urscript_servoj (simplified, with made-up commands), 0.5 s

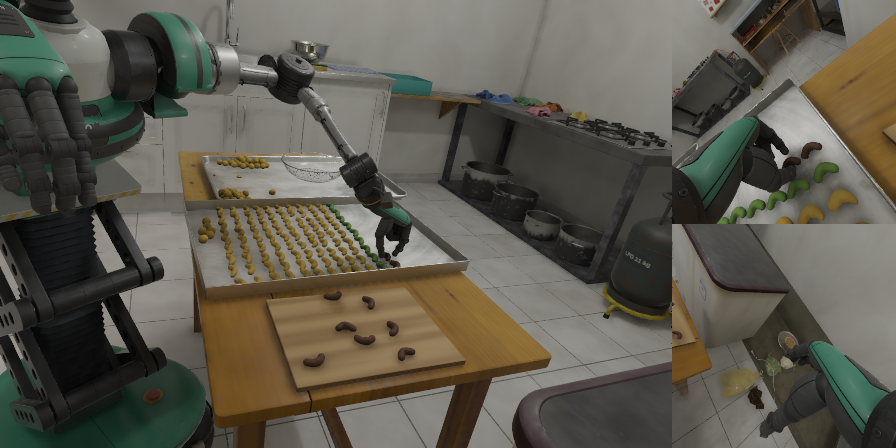R joints 96 52 -50 122 69 -105 58, 488 -167 337, 0 0 -100, 100 0 0, 96, tips 15 -12 123, 21 106 124, 4 106 125, -13 107 122, -28 104 102. L joints 53 88 -64 108 40 -68 98, 463 520 19, 0 1 -100, -47 -88 -1, 9, tips 15 -29 125, 15 -63 125, 7 -44 69, -10 -40 63, -21 -39 57. Torso joints 163. Base. Camera 903 -307 490, -54 74 -41, 76 63 13
right: servoj([1.6738, 0.9119, -0.8710, 2.1318, 1.2060, -1.8314, 1.0087])
right: rq_move(0)
right: set_thumb([0.015, -0.012, 0.123])
right: set_index([0.021, 0.106, 0.124])
right: set_middle([0.004, 0.106, 0.125])
right: set_ring([-0.013, 0.107, 0.122])
right: set_little([-0.028, 0.104, 0.102])
left: servoj([0.9273, 1.5399, -1.1159, 1.8769, 0.7043, -1.1895, 1.7144])
left: rq_move(230)
left: set_thumb([0.015, -0.029, 0.125])
left: set_index([0.015, -0.063, 0.125])
left: set_middle([0.007, -0.044, 0.069])
left: set_ring([-0.010, -0.040, 0.063])
left: set_little([-0.021, -0.039, 0.057])
set_torso([0.163])
set_base([0.000, 0.000, 0.0000])

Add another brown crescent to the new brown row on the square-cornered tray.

right: servoj([1.6734, 0.9110, -0.8719, 2.1298, 1.2049, -1.8306, 1.0076])
left: servoj([1.0020, 1.4754, -1.0264, 1.9297, 0.7426, -1.3400, 1.6125])
left: rq_move(225)
left: set_thumb([0.016, -0.028, 0.125])
left: set_index([0.015, -0.065, 0.125])
left: set_middle([0.006, -0.044, 0.073])
left: set_ring([-0.010, -0.040, 0.066])
left: set_little([-0.021, -0.039, 0.060])
set_base([0.000, 0.000, -0.0002])
